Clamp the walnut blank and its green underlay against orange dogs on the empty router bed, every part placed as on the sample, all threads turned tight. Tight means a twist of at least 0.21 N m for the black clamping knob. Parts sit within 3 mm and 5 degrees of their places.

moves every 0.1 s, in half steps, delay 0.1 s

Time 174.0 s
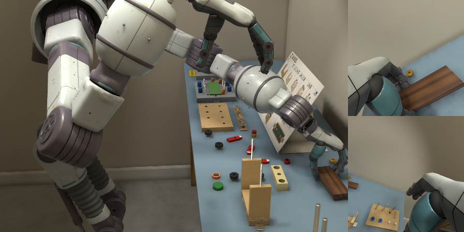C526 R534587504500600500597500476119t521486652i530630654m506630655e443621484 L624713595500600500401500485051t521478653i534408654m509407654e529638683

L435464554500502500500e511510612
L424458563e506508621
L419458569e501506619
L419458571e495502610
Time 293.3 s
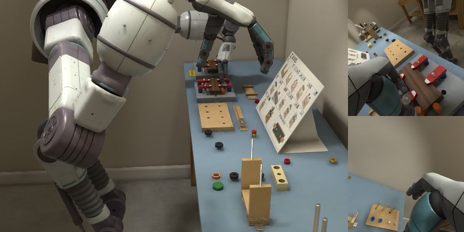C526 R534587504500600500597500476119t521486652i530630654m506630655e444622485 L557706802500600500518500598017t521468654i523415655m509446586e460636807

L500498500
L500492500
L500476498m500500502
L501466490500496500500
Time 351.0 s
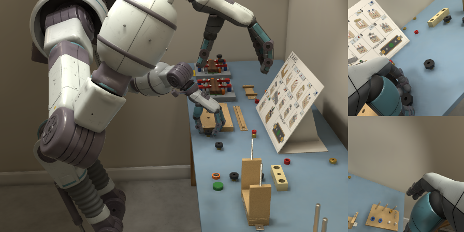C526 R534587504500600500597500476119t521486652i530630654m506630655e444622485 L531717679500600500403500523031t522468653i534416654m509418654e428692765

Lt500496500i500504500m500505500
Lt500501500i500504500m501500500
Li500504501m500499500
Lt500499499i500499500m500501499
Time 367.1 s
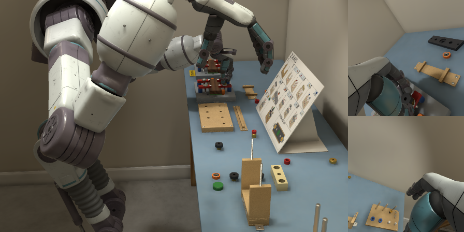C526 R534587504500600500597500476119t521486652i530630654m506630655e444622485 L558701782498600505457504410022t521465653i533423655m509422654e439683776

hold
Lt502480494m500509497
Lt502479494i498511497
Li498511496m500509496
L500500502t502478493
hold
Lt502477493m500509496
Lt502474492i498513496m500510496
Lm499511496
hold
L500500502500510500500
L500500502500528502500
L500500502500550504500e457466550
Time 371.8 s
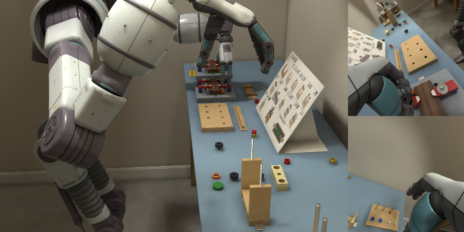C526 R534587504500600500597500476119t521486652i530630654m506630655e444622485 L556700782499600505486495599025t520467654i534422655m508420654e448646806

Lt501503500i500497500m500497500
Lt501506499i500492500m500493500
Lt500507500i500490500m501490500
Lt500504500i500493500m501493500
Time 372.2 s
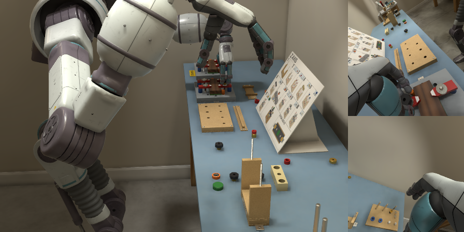C526 R534587504500600500597500476119t521486652i530630654m506630655e444622485 L556701782498600505486494599035t521471653i534416655m508415654e448646806

Lt500501500m501498500
hold
hold
Lm500501500
L500500500500494500500
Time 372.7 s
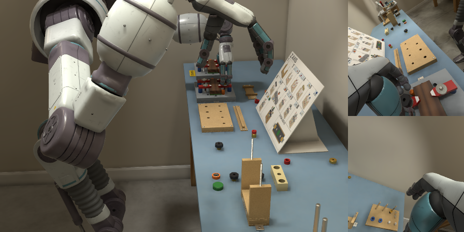C526 R534587504500600500597500476119t521486652i530630654m506630655e444622485 L556701782498600505486494599041t521473653i534411655m509411654e448646806

L500500500500472500500
L500500500500446498500
L502500500503422494500
L502500500505408494500
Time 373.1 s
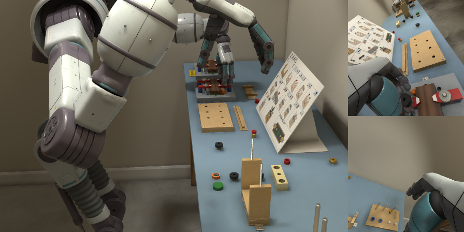C526 R535587504500600500597500476119t521486652i530630654m506630655e444622485 L556701782497600505454494589041t521473653i534411655m509411654e439645809

L502498500503404492500e417512504
L504500498503406492500e425568469
L502504500503406492500e438584454
L504500502503406492500
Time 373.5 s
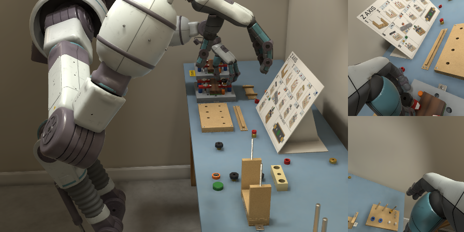C526 R534587504500600500597500476119t521486652i530630654m506630655e444622485 L557701782497600505409495541041t521473653i534411655m509411654e424654805

L504496502505404492500e473568451
L502500500505402494500
L502500498505414494500
L502498498505450494500
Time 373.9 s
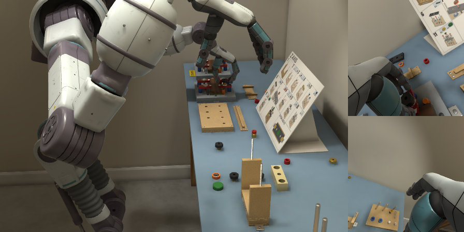C526 R534587504500600500597500476119t521486652i530630654m506630655e444622485 L557701782498600504403498477041t521473653i534411655m509411654e422668794

hold
L500500502
hold
hold
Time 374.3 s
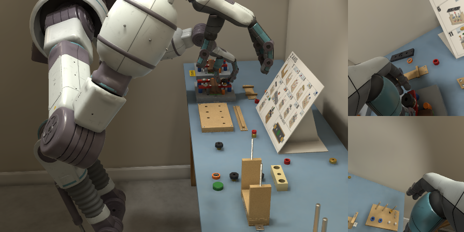C526 R534587504500600500597500476119t521486652i530630654m506630655e444622485 L557700782499600505405500470041t521473653i534411655m509411654e422670792

hold
L500502498
L500502498
hold
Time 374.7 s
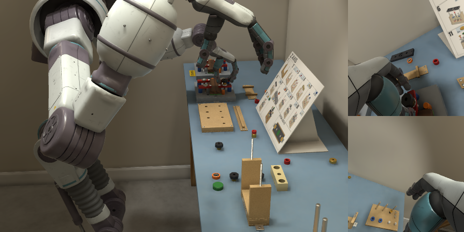C526 R534587504500600500597500476119t521486652i530630654m506630655e444622485 L557701782499600505405500470041t521473653i534411655m509411654e422670792

hold
Lt500497500i500504500m500502500
Lt500495500i500506500m500504500
Li500506500m500504500
Lt500496500i500506500m500504500
Lt500496500i500506500m500504500
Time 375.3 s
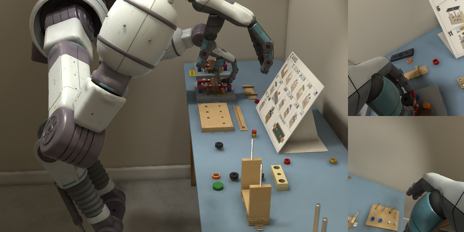C526 R534587504500600500597500476119t521486652i530630654m506630655e444622485 L557701782499600505405500470032t521468653i534418655m509415654e422670792

Lt500501500i500506500m500504500
Li500503500m500504500
Li500501499m500504500
Lm500504500
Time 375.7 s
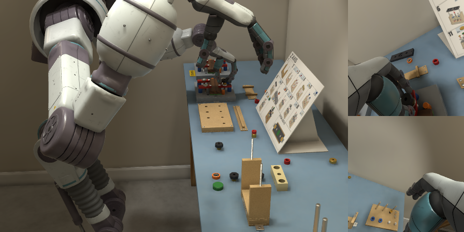C526 R534587504500600500597500476119t521486652i530630654m506630655e444622485 L558701782499600505405500470028t521469653i534422655m509420654e422670792

Lm500505500
Lt501492499i499504499m500502499
Lt502482496i498509498m500506497
Lt503474493i498513496m499510495
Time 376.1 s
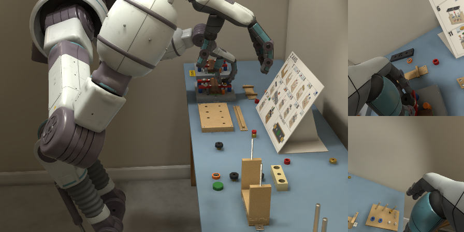C526 R534587504500600500597500476119t521486652i530630654m506630655e444622485 L558701782499600505405500470024t521467653i534423654m509422654e422670792

Lt502480495i498511497m499509496
Lt501484496i499509497m500507497
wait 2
L500500498500508502500
L500500498500520502500
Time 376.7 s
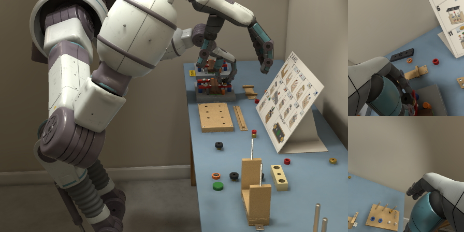C526 R534587504500600500597500476119t521486652i530630654m506630655e444622485 L557701782498600505405500470023t521466653i534423654m509423654e422670793

L498500498500532502500
L498500498498538502500
L498500498498542502500t501483495i498510497m499508497
L498500498498542502500t502480494i498511497m499509496
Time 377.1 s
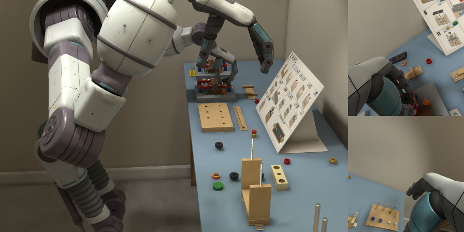C526 R534587504500600500597500476119t521486652i530630654m506630655e444622485 L557701782498600506400498493023t521466653i534423654m509422654e421663799

L498500498498542502500t502478494i498512497m499510496
L500500500498542504500t502477493i497513496m500511496
L500500500498542504500e512470521
L498500500498542504500
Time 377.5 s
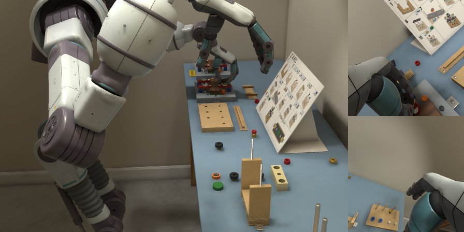C526 R534587504500600500597500476119t521486652i530630654m506630655e444622485 L557701782498600506403497523022t522465653i534423655m508423654e422655804

L498500500498542502500
L498500500498542504500
L498500500498542504500
L496500500498542504500t501480494i499512496m500509497
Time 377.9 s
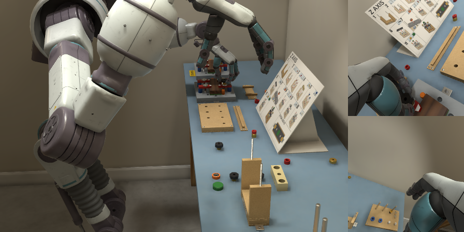C526 R534587504500600500597500476119t521486652i530630654m506630655e444622485 L557701782498600506414496550022t522465653i533423655m509423654e426651807

L496498500498542504500t501477493i498513496m500510496
L496498500498542504500
L496498500500542504500
L494498499500542504500t500477493
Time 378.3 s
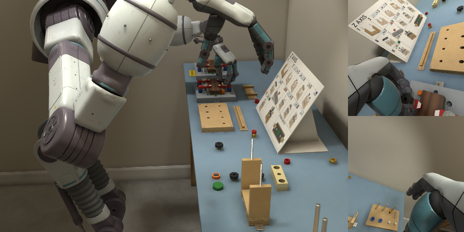C526 R535587504500600500597500476119t521486652i530630654m506630655e444622485 L557701782499600505432496574022t522465653i533423655m509423654e432649807

L494498499500544504500
L496498500500544504500
L496498500499542506500
L494498499499542506500
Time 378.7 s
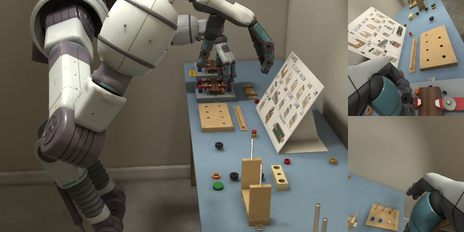C526 R535587504500600500597500476119t521486652i530630654m506630655e444622485 L557701782499600505458496590022t522465653i533423655m509423654e440649806

L494498499500542504500
L494498499502540504500
L494498499502526504500
hold
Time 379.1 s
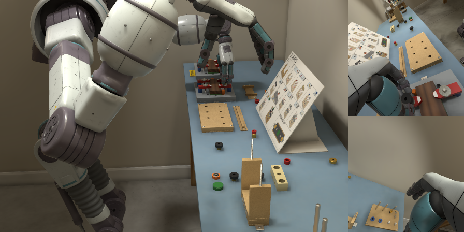C526 R535587504500600500597500476119t521486652i530630654m506630655e444622485 L557701782499600505484495599022t523465653i533423655m509424654e448649804

L494498499502504502500t497477492m500508497
L498498500500500500500
hold
hold
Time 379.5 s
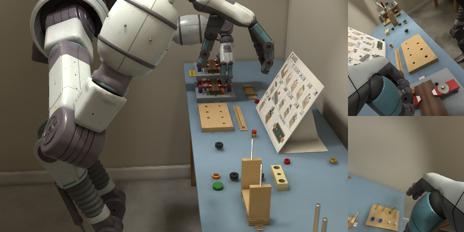C526 R535587504500600500597500476119t521486652i530630654m506630655e444622485 L557701782499600504485496599022t523465653i533423655m508424654e448650804

hold
hold
L496498500502512500500t496477493i499513495
L496498500502524502500
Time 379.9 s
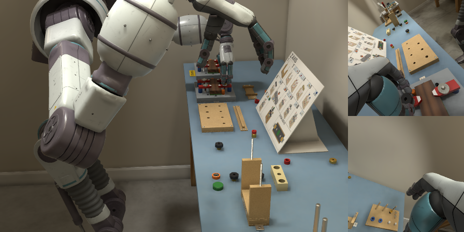C526 R534587504500600500597500476119t521486652i530630654m506630655e444622485 L557701782500600504488496599022t523465653i533423655m508424654e448650804

L498498500500536504500
L498498502500544504500
L496498502502550502500
L496498502502548502500
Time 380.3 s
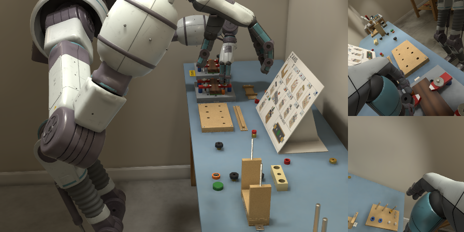C526 R535587504500600500597500476119t521486652i530630654m506630655e444622485 L557701782500600504516496599021t523465653i534423654m508424654e456649801

L496498502502530504500
Lt494477493i498513496
L498498502502504502500
hold
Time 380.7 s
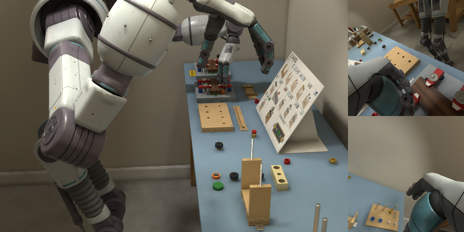C526 R535587504500600500597500476119t521486652i530630654m506630655e444622485 L557701782499600504529497596021t524465653i535423654m508424654e460649800

hold
L496498502502510500500e507484507
L496498502502520502500e515470511
L498498502500530502500t493478492m500507497e525464510
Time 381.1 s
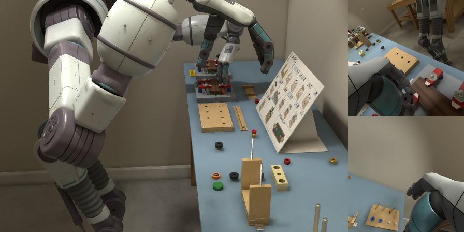C526 R534587504500600500597500476119t521486652i530630654m506630655e444622485 L557701782499600504534496594021t524465653i535424654m508424654e462646801

L498498502500534502500e527468507
L498496502502524502500
Lt492478492m501508497
hold
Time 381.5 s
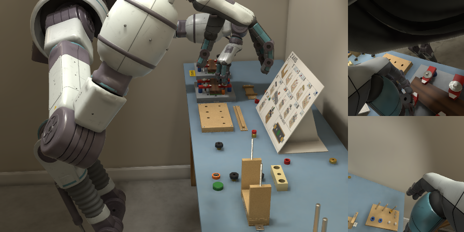C526 R535587504500600500597500476119t521486652i530630654m506630655e444622485 L557701782499600504548497588021t524464653i535424654m507423654e465642802

hold
L498500500500500500500
Lt491478493
hold
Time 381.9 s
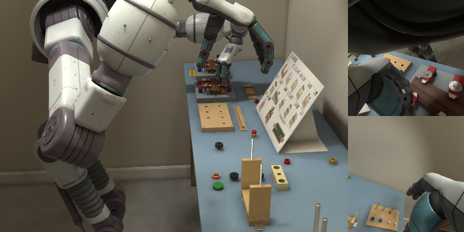C526 R534587504500600500597500476119t521486652i530630654m506630655e444622485 L557701782499600503547497588021t523465653i535424654m508423654e465642802

hold
L500500500500500500500
hold
hold
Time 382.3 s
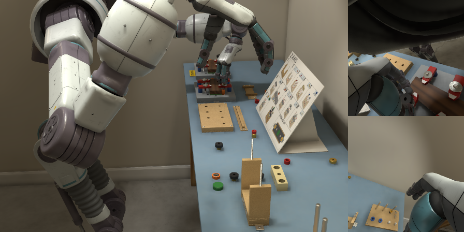C526 R534587504500600500597500476119t521486652i530630654m506630655e444622485 L557701782499600503546498589021t522465653i535424654m508423654e465642802

Lt491478492
Lt495485495i498508497m501506498
L498498500502504500500t498496499i499502499m500502499e504492502
L498496500502506500500t500501500i500499500m500499500e503486506
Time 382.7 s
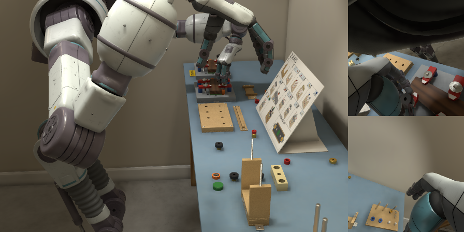C526 R534587504500600500597500476119t521486652i530630654m506630655e444622485 L557701782499600503547497588022t523466653i535424654m508423654e465642802

L498496502502506500500
L498498502t499500500m500499500
Lt499500500i500499500m500499500
Lt500503500i500497500m500497500
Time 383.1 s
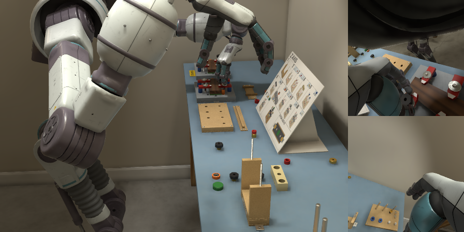C526 R534587504500600500597500476119t521486652i530630654m506630655e444622485 L557701782499600504549497587026t522467653i535422654m508420654e465641803

Lt499507500i500490500m501492500
Lt499507500i499490500m501490500
Lt499503500m501494500
hold
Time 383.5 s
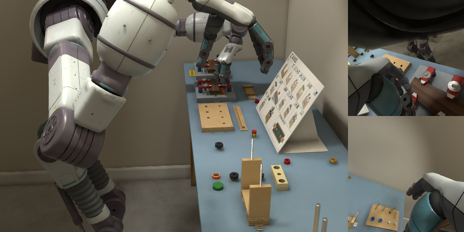C526 R534587504500600500597500476119t521486652i530630654m506630655e444622485 L557701782499600504549497587042t522474653i534412654m509411654e465641803

Lt500499500
hold
Le502492504
hold
hold
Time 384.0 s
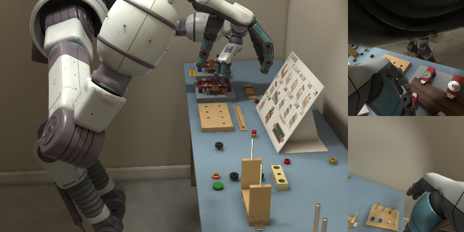C526 R534587504500600500597500476119t521486652i530630654m506630655e444622485 L557701782499600505549497587042t521473653i534411654m509411654e466640803

hold
hold
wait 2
L500482498t500499500i500501500m500501500
L501466494500498500500t500497500
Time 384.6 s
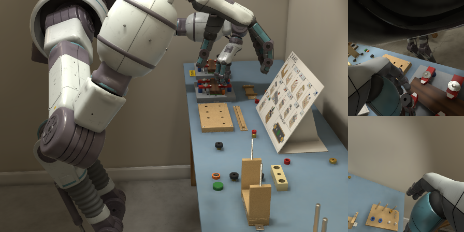C526 R534587504500600500597500476119t521486652i530630654m506630655e444622485 L557700782499600504549497587041t522473653i534411654m509411654e465639803

L498462480500492500500t500499500
L494472461500486500500m500501500e485490511
L490482435500478500500
L488490414498470500500
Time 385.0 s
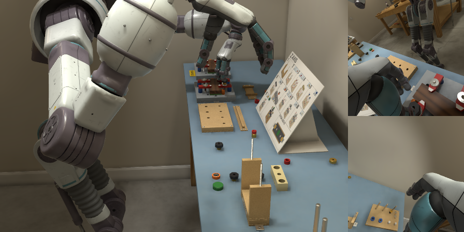C526 R534587504500600500597500476119t521486652i530630654m506630655e444622485 L556693774499600505540496591039t522471653i534412654m509412654e463637805

L486498398498466500500
L484498392498462498500
L484498390498460498500
L482502390496460498500
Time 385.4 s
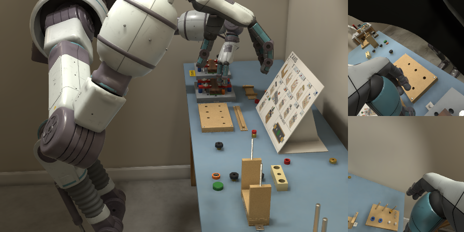C526 R534587504500600500597500476119t521486652i530630654m506630655e444622485 L553693753498600505515496599039t522472653i534412654m509412654e457640806

L485504388496462498500e478512502
L485504388498462498500
L485504388498462498500
L485508388496460498500
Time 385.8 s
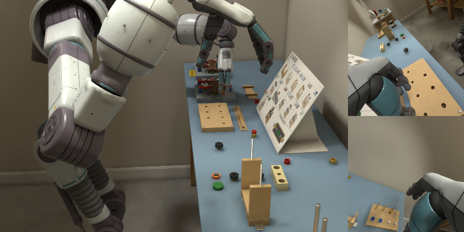C526 R534587504500600500597500476119t521486652i530630654m506630655e444622485 L550694730498600504488496599039t522472653i534412654m509412654e454644806

L485510388496460498500
L484510390498462498500
L484512390498462496500
L485514388498462496500
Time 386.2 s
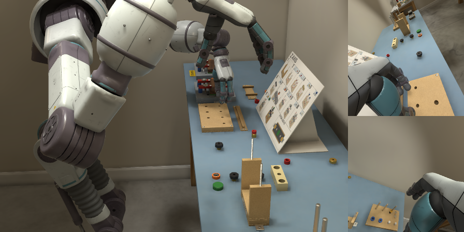C526 R534587504500600500597500476119t521486652i530630654m506630655e444622485 L547696707498600502462497592039t522472653i534412654m509412654e454651801

L485514388498460496500
L485514388498460498500
L485516388500462498500
L485518388500462496500
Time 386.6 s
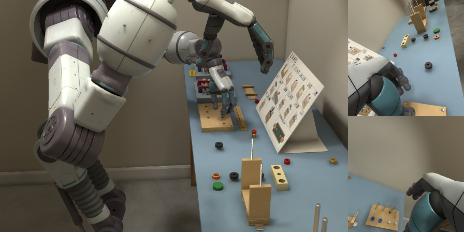C526 R534587504500600500597500476119t521486652i530630654m506630655e444622485 L544699684498600501438498578039t522472653i534412654m509412654e457665789

L485520388500462496500
L484522390500462496500
L484524394500464498500
L485524404500468498500
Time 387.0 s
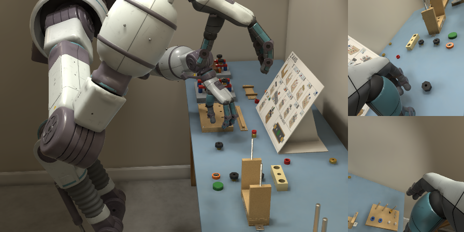C526 R534587504500600500597500476119t521486652i530630654m506630655e444622485 L541703662499600500419499559039t522472653i534412654m509412654e460682769

L489522427500476498500
L493520451502484498500
L496512476502492498500
hold
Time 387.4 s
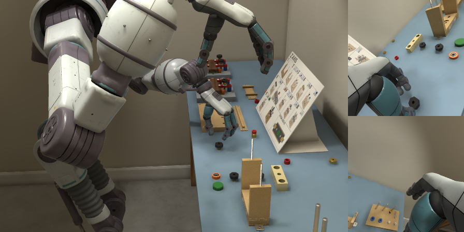C526 R534587504500600500597500476119t521486652i530630654m506630655e444622485 L539707651499600501412499548039t522472653i534412654m509412654e460690756

hold
hold
L500502500
hold
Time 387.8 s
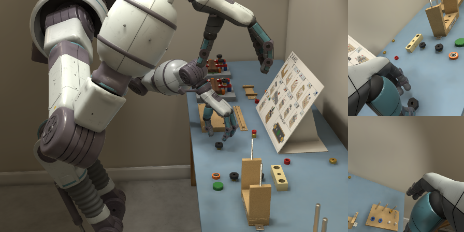C526 R534587504500600500597500476119t521486652i530630654m506630655e444622485 L539707651500600501412499548039t522472653i534412654m509412654e460690756

L502512500
L506524503
L504536502
L502540502
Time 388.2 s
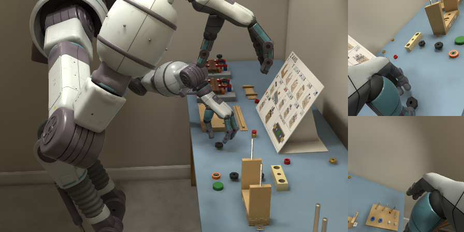C526 R534587504500600500597500476119t521486652i530630654m506630655e444622485 L540711651500600501412499548039t522472653i534412654m509412654e458690756

L498534500
L500522500
L500512500
L500508500
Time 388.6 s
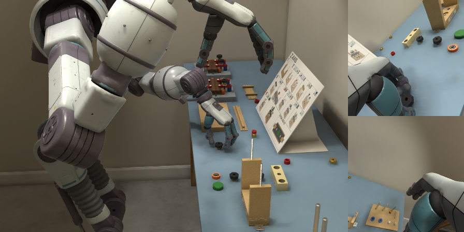C526 R534587504500600500597500476119t521486652i530630654m506630655e444622485 L540716651500600501412499548039t522472653i534412654m509412654e456691756

hold
hold
hold
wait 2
Lt500499500i500501500m500501500
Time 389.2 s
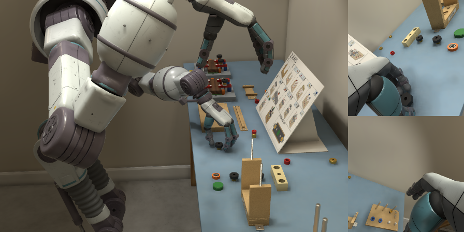C526 R534587504500600500597500476119t521486652i530630654m506630655e444622485 L540717651500600501412499548039t522472653i534412654m509412654e456691756

Lt500496500i500504500m500504500
Li500504500m500505500
Lt500496500i500504500m500505500
Lt500496500i500504500m500505500
Lt500496500i500504500m500505500
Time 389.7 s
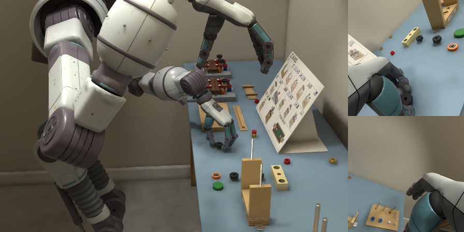C526 R534587504500600500597500476119t521486652i530630654m506630655e444622485 L540717651500600501412499548029t522467653i534417654m509418654e456691756

Lt499496500i500505500m500505500
Lt499501500i500505500m500499500
Lt500498500i499500500m500501500
Lt501493498i499500499m500503498
